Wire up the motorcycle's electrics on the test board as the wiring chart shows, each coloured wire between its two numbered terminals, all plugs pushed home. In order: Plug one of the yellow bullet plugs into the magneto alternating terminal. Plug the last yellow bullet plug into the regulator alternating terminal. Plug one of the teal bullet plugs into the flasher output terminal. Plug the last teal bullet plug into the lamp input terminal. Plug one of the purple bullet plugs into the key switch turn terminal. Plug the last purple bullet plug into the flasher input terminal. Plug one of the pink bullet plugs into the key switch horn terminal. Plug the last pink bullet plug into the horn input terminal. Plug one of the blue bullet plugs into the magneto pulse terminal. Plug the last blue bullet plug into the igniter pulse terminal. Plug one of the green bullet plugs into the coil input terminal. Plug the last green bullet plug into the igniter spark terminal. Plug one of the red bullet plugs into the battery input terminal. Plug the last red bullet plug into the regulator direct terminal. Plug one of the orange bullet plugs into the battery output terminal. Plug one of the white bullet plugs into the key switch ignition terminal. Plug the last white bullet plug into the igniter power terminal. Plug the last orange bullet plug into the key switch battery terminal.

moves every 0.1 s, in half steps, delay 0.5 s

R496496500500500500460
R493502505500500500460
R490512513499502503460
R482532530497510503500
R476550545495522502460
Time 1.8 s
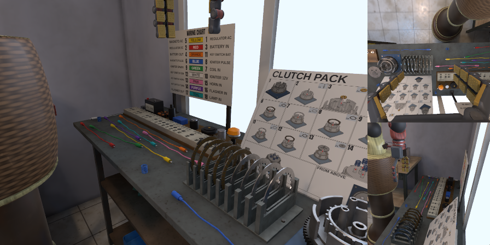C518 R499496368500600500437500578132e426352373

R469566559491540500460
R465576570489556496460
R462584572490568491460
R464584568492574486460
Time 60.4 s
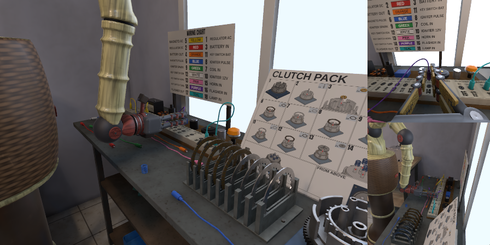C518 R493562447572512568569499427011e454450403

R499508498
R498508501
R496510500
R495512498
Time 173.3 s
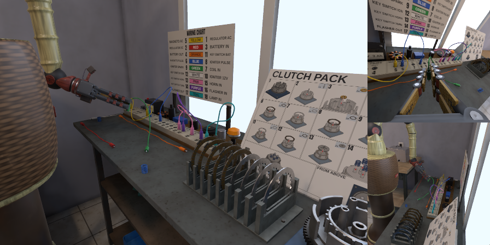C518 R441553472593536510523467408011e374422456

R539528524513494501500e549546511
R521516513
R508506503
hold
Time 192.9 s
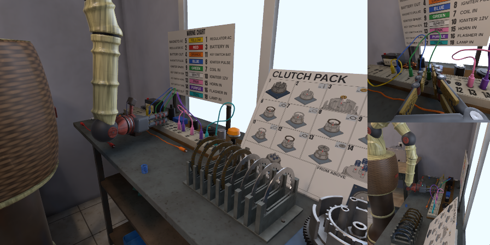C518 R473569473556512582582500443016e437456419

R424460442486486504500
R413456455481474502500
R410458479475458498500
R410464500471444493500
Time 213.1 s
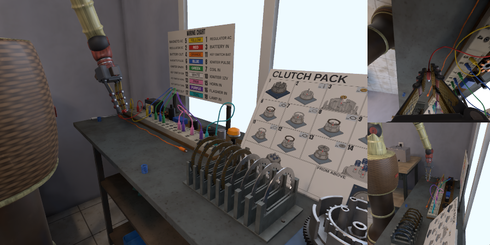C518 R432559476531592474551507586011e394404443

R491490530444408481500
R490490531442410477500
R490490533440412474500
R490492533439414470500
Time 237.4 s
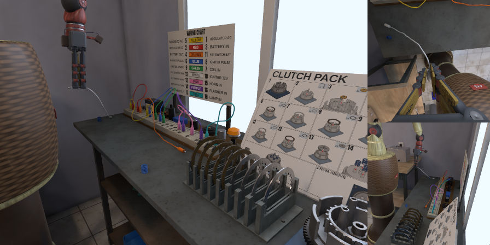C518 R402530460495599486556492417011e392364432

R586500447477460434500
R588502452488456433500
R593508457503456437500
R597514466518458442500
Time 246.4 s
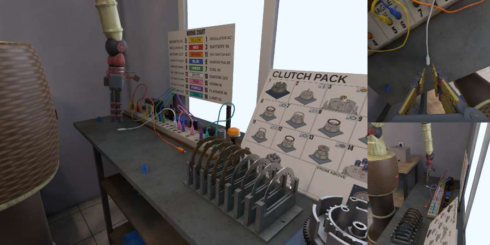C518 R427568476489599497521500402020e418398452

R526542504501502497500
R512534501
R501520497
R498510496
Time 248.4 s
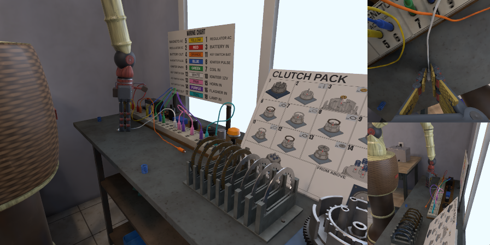C518 R434579477490599497519499402011e424409455

R511428484483490492500
R516426482473484483500
R521436478465480476500
R528446479461476465500
R531456476458470453500
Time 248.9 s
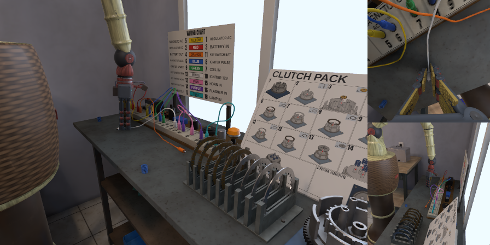C518 R434577478490599498519500402011e424407454

R534466474459466442500
R537472475467462434500
R538476477476460430500
R538480477484456428500
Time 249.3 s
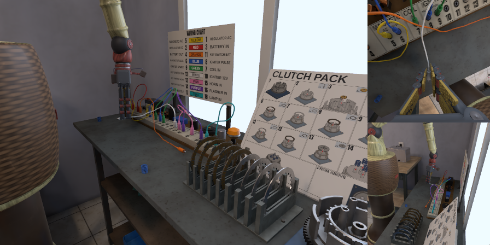C518 R437564475500598482528483406011e417397455

R539482480495452430500
R539484480509448435500
R540484482523446444500
R541488484539446454500
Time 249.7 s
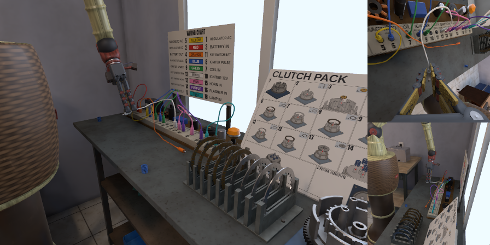C518 R443557470539584461535448422011e403401461

R543492490555450467500
R543498494571456482500
R546506501581462495500
R549514507583468505500
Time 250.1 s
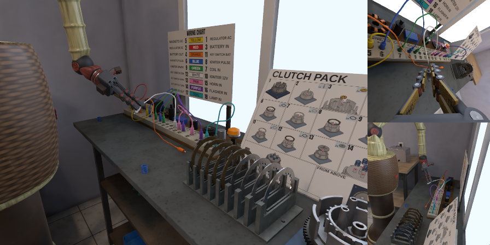C518 R452554466582553477528429435011e391414464

R552522514576474508500
R552528519560482508500
R546530519542488506500
R532528514521494504500
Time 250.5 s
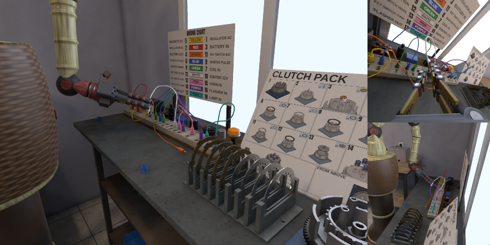C518 R461553464593531521535446423011e398427456

R519518509508498503500e515526485
R508506503
hold
R501496497
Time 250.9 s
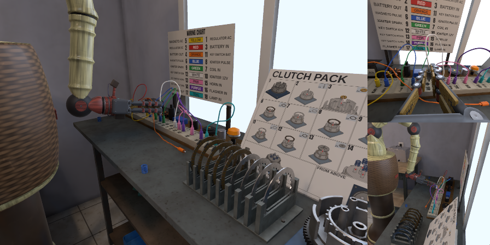C518 R471557467586516549550491414011e418442443

hold
hold
hold
R498500496
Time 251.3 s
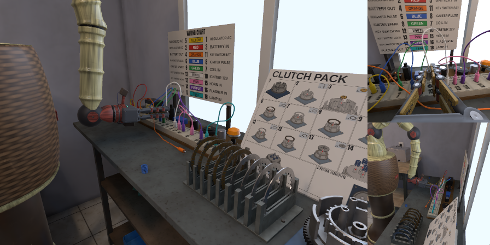C518 R476562470584513552553500415011e422449440

R499506494
R500512496
R500514496
R501512497
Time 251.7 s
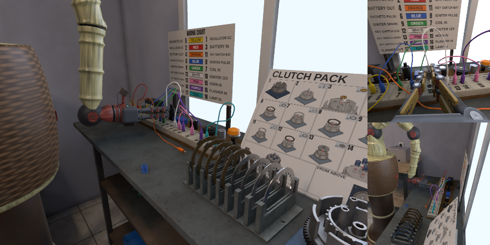C518 R476562470584513552553500415011e422449440

R498508496
R499508498
R498510496
R498510496
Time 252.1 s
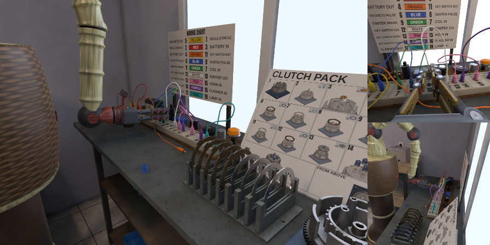C518 R476564469584513552553500415011e423450440

R497514493
R497518493
R497518493
R497518493
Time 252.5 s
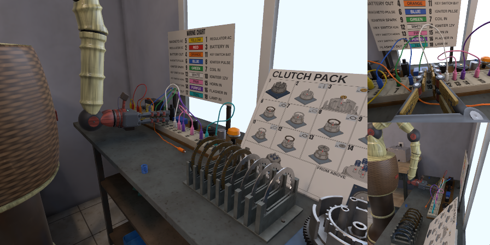C518 R476567469584513552553500415011e423453440

R497512493
hold
hold
R499508494
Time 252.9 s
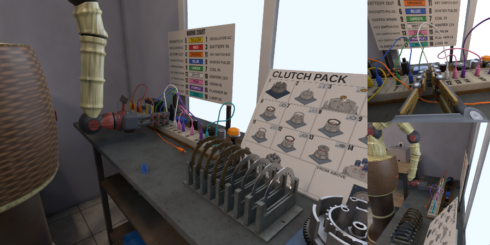C518 R476568469584511552553500415011e423456440

R500504496
R500502496
hold
hold
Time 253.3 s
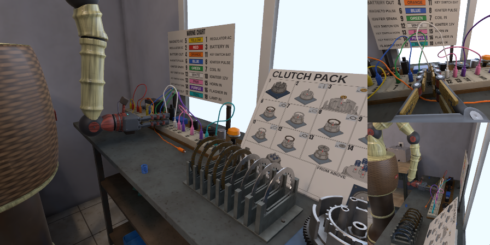C518 R476569469584511552553500415011e423458440

hold
R499496498500500500500
hold
hold
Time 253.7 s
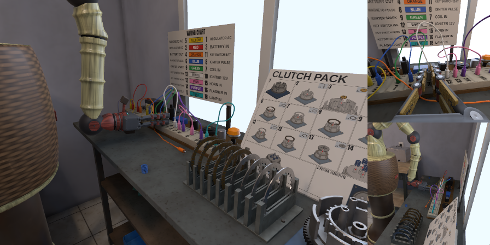C518 R476569469584512552553500415011e423456440

hold
R500496496500500500510
R500496496500500500505
hold
hold
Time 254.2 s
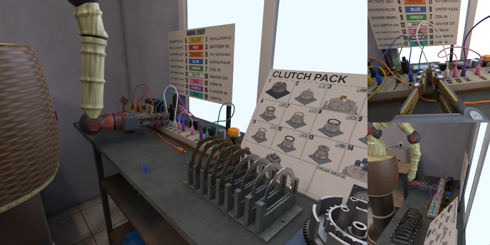C518 R476569469584512552553500415011e423456440

R499496498
hold
hold
hold
R496498495
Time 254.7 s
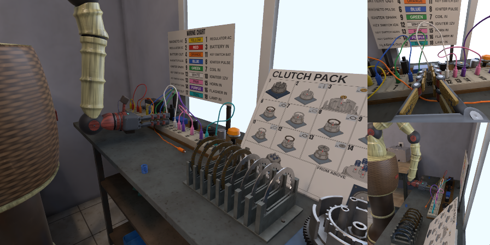C518 R476569469584513552553499415015e423456440

R485498487501500502500
R468492472
R448480457501504506500
R438470444501512513504
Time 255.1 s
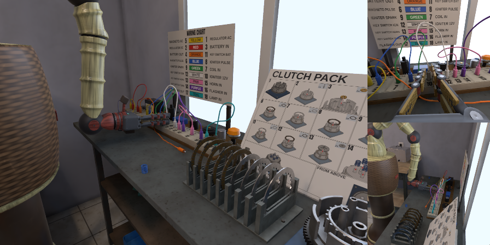C518 R476569469584513552553499415016e423456440

R439462435504526520500
R450460430511542526500
R470464432520558531500
R492472438532570532500
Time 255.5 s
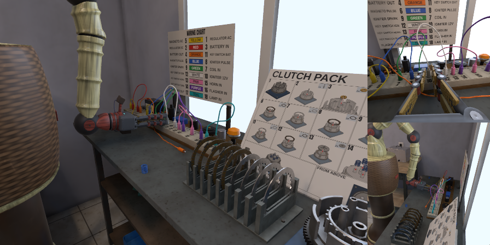C518 R472568466584514552553500415016e421456440

R507480442541578528500
R513484446545582524500
R517488453550584519500
R516490458553586516500
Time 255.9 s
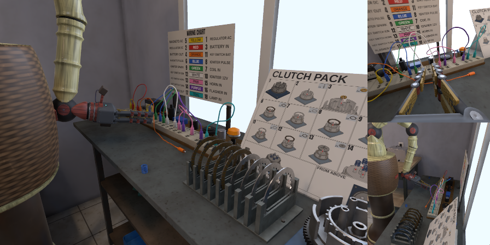C518 R460561453590525535533511406020e408444445

R517494460556586513500
R519494463559586509500
R520496465560588507500
R519496470558588503500
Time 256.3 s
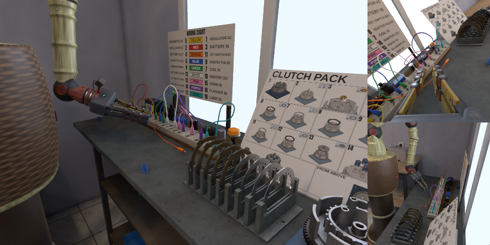C518 R462557442592538495479539411020e399428449

R519498470557588501500
R520498471558590498500
R521498473557590497500
R522500475554590494500
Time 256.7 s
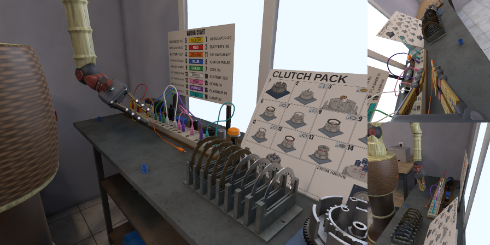C518 R465557434575554462434563458020e405417447

R522500475553592492500
R522502475551594491500
R523502477550594489500
R525506478547596488500
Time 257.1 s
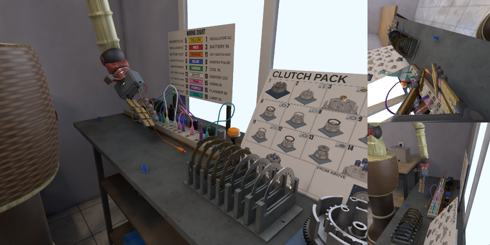C518 R469557428547572449431566530020e415408439

R529506481545598487500
R532510484542596486500
R538518492539592485500
R544526500534582487500
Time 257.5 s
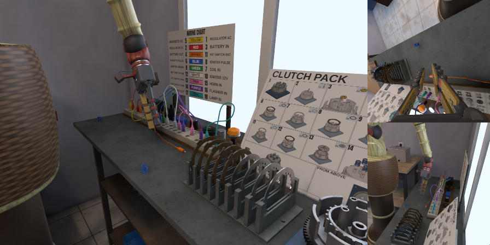C518 R473558424520588457474547584020e425402427

R547532512526566489500
R545532517518544492500
R532526519510524493500
R520516515
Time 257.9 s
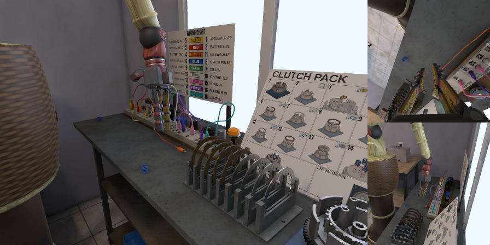C518 R480560421506597477540519590020e433399414

R508504508501502497500
hold
R497496499
hold
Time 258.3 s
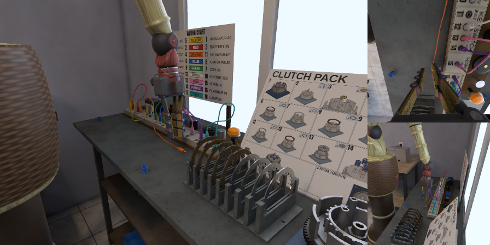C518 R489567423506599491574502567020e440404409

hold
hold
R500506500500502500500
R500518500502504499500
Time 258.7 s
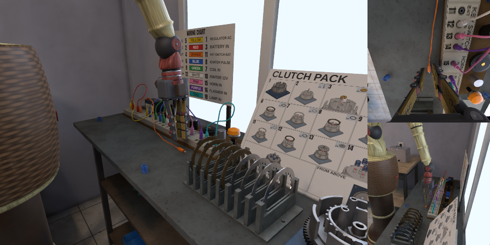C518 R491569425507599491576500565020e441407410

R499532503503506501500
R499538503501506502500
R499536503500506500500
R498526501
R497516499
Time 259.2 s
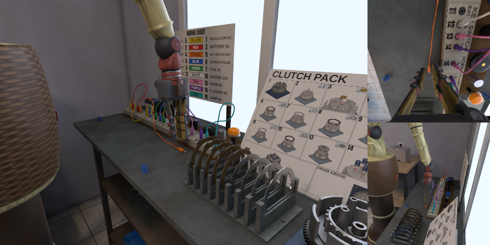C518 R491569425507599491576500565020e442408410

R499506498
hold
hold
hold
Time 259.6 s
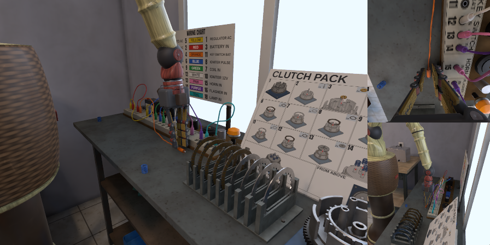C518 R491577426506599492579501561020e445414412

R497502497500500500480
hold
hold
hold
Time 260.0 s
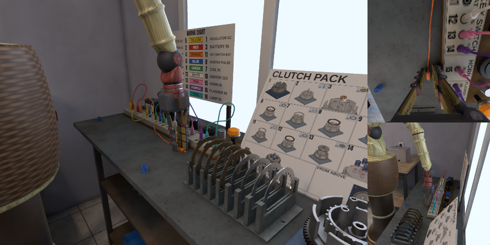C518 R492579426507599492579500561020e445416412

hold
hold
hold
hold
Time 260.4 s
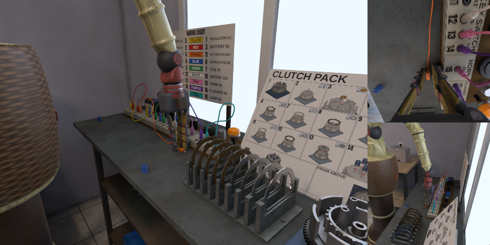C518 R492579426507600493579499561020e445416412

hold
hold
R486488493
R475476487498498501500
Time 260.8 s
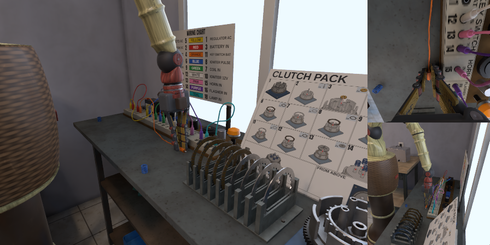C518 R492579426507600493579499561012e445416412

R460456485496490502500
R447442484491478504500
R438438488484458507500
R435444491474440511500
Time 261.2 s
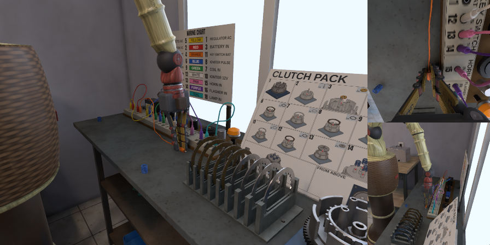C518 R492579426507599493579499561011e445416412

R443458495467422515500
R456468500459408516500
R464476503454402516500
R469478505454402514500
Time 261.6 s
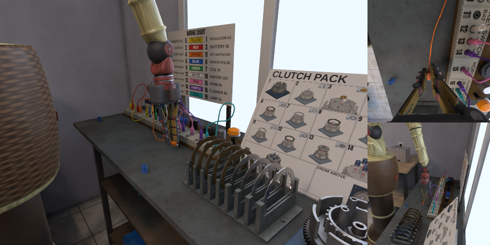C518 R483571423507599490572502569011e440408410

R469480505453404512500
R470482507450404511500
R471482508449406509500
R474482511449408509500
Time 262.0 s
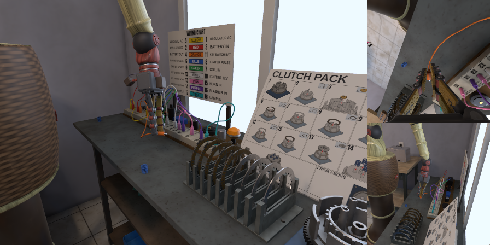C518 R473563422509595470523527594011e431401417

R478482514447410508500
R481484517446412506500
R484486522444412503500
R485484526445412500500
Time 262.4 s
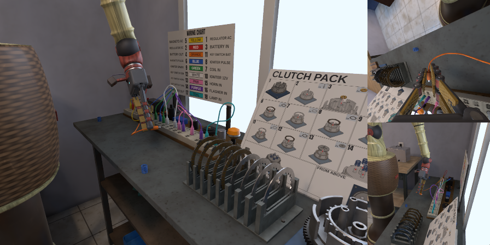C518 R467559424528583452459556572011e423403428

R489486529445414498500
R495486533444416496500
R500488535444418492500
R504490540445418489500
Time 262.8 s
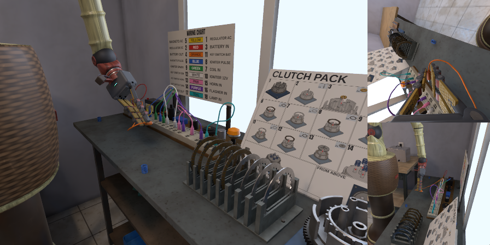C518 R463556428556567451428568510011e412408439

R508492542445418485500
R514494546447418480500
R522496549452422475500
R530500554457424471500
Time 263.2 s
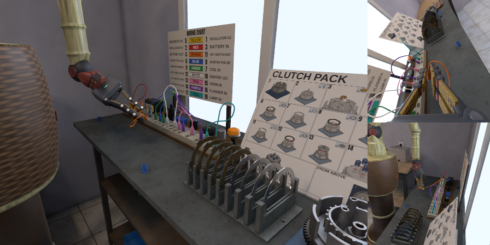C518 R461554434582550470443559442011e401414446

R543508558464432468500
R552518558472442466500
R558526553484458470500
R556530543492472477500
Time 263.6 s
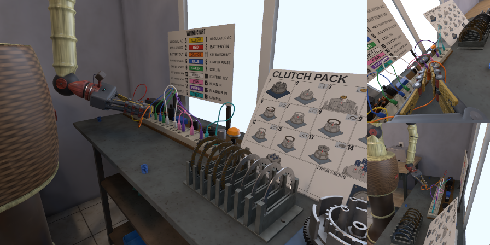C518 R463553444594535505494532405011e400423448

R545528528499486487500
R531522515
R517512504
R507502497
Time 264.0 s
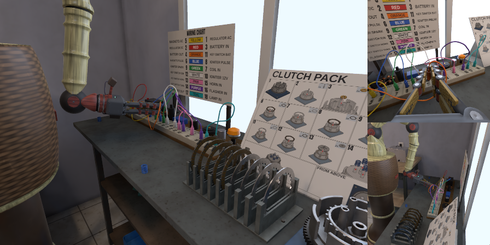C518 R472556457590520540540504408011e415436442

hold
hold
hold
hold
